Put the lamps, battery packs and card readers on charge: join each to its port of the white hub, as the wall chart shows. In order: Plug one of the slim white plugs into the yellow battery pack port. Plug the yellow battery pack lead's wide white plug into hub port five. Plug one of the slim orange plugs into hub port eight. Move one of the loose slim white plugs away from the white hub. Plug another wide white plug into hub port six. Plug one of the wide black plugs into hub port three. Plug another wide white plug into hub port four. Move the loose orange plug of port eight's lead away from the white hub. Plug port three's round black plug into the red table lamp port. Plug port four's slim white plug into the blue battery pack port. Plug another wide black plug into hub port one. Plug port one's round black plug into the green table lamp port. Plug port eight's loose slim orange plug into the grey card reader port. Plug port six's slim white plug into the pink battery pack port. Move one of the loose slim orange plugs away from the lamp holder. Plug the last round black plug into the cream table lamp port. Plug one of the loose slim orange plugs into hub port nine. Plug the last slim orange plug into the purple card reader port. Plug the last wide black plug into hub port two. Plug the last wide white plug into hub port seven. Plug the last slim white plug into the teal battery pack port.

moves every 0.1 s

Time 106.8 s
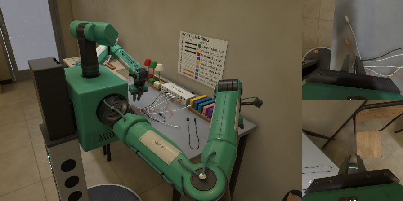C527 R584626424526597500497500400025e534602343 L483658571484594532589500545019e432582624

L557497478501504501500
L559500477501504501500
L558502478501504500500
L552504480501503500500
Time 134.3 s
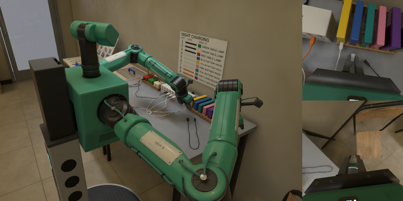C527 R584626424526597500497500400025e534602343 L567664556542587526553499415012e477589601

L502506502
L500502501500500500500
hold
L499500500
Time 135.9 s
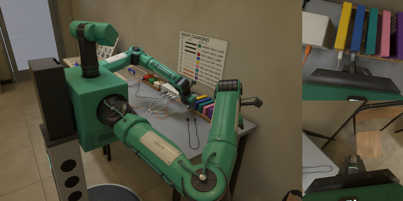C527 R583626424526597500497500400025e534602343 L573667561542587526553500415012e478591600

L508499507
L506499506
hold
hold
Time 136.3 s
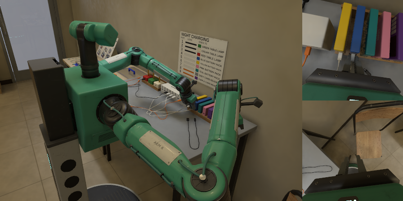C527 R583626424526597500497500400025e534602343 L574667561541587526553500415012e479592600

L502499503
L500499501
L498499500
L497499499
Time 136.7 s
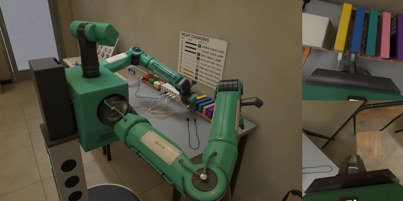C527 R584626424525597500497500400025e534602343 L574667561543586527553500415012e478592600

L497499499
hold
hold
hold
L498499500499500500510
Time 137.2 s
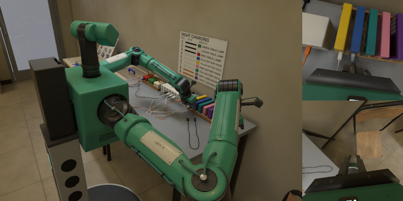C527 R584626424526597500497500400025e534602343 L573667561543586527553500415012e478592600

L498499500499500500507
hold
hold
hold
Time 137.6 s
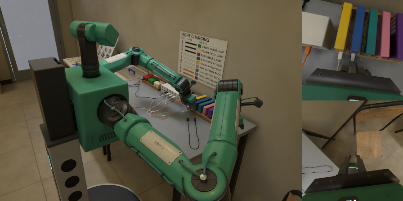C527 R584626424526597500497500400025e534602343 L573667561543586526553499415019e478592600

L498496500
L497491499
L495484497501498500500
L493480494501495500500e502488496
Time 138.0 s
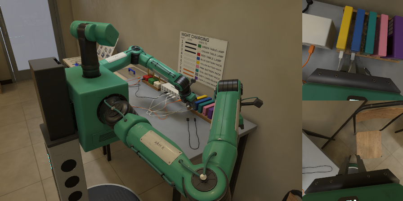C527 R584626424526597500497500400025e534602343 L572663560543586528555500416019e477590600

L491479490500489500500e507487491
L490482487500482500504e512489486
L490489484500475500500e519493479
L490495483500470500506e524498474
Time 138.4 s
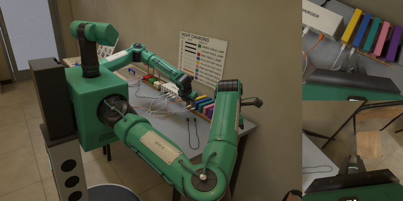C527 R584626424526597500497500400025e534602342 L568657555533586538576499435025e481585595

L490499482500467500500e526502471
L490500481500466500500e526506470
L490502481500467500500e524507470
L490503481500468500503
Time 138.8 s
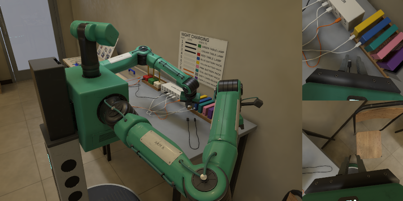C527 R584626424526597500497500400025e534602343 L564658547511587549598499478028e491586583

L491506485500474500500
L493508488500480500500
L495511493500488500500
L497510497500494500500
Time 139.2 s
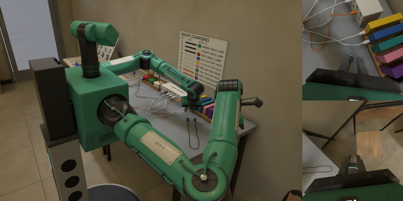C527 R584626424526597500497500400025e534602343 L562662542499587550600499504028e496591577

L498506499
hold
L499500500500500500500
hold
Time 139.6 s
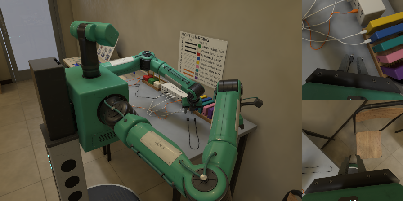C527 R584626424526597500497500400025e534602343 L562663542498587550600500505028e496592576

hold
hold
L499506499500506500500
L499513497500511500500
L499521497500512500500
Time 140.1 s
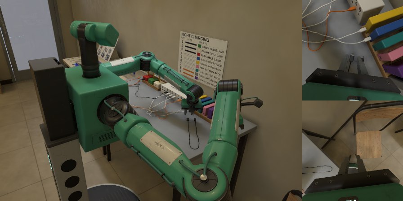C527 R584626424526597500497500400025e534602343 L562666542501587550600500497028e496594577

L500524498500509500500e502509498
L499523499
L499516499
L499509500
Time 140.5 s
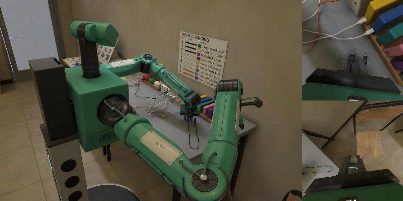C527 R584626424525597500497500400025e534602343 L562675541505586550599500489028e497597576

L499503500
hold
hold
L498501501500500500495
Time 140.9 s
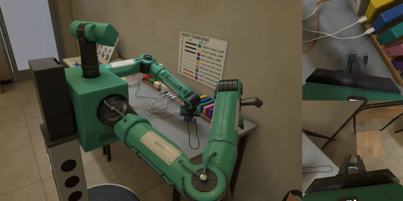C527 R584626424526597500497500400025e534602343 L562676541506586550599500489028e497598576

L498500501500500500472
hold
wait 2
L498499500
L498495500
